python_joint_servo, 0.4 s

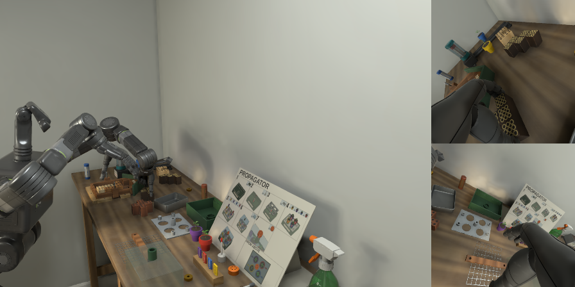R joints 132 45 -81 114 -88 94 -115, 437 -139 264, 0 0 -100, 99 10 0, 96, tips 15 -12 123, 21 106 124, 4 106 125, -13 107 122, -28 104 102. L joints 124 31 -123 94 96 -105 155, 502 267 45, 0 0 -100, 21 -98 0, 85, tips 15 2 124, 24 -97 125, 6 -97 125, -10 -40 63, -21 -40 57. Torso joints 194. Base. Camera 689 -1455 713, 8 97 -25, 100 -8 -1
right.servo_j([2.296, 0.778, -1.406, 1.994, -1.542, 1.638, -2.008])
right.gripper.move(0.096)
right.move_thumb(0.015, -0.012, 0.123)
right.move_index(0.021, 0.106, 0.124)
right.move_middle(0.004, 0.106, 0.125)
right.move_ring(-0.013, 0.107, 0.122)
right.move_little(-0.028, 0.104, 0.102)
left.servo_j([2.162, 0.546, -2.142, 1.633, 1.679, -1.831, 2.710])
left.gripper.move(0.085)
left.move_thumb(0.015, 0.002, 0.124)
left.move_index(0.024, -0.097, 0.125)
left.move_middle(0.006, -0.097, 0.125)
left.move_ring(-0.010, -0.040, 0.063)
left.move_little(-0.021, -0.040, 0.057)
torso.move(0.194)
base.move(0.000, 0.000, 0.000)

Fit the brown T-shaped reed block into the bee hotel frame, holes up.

right.servo_j([2.298, 0.778, -1.405, 1.995, -1.541, 1.640, -2.007])
left.servo_j([2.274, 0.582, -2.127, 1.688, 1.683, -1.873, 2.590])
left.gripper.move(0.070)
left.move_thumb(0.015, -0.010, 0.125)
left.move_index(0.023, -0.089, 0.126)
left.move_middle(0.006, -0.091, 0.125)
left.move_ring(-0.010, -0.040, 0.059)
left.move_little(-0.021, -0.040, 0.054)
